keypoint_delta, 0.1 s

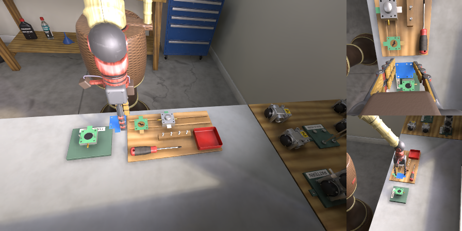R -118 475 352, 1 100 0, 19 0 -98, 55. Camera 601, 10 77 63, 99 -13 0

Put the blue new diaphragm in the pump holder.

R443500481500499494498499503
